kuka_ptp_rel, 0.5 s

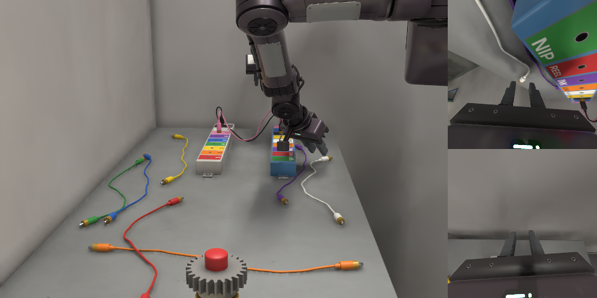R joints 107 21 -135 73 -77 -16 -154, 636 -357 170, 30 -65 -69, -90 -43 1, 27. L joints 89 24 -127 103 -16 14 -120, 360 -77 44, -21 -66 -72, 95 -31 0, 27. Torso joints 790. Base. Camera -12 1230 437, 43 -86 -28, -90 -44 -1

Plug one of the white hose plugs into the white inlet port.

L: PTP_REL {A1 -1.29, A2 -1.89, A3 0.42, A4 -1.24, A5 0.22, A6 -0.91, A7 0.43}
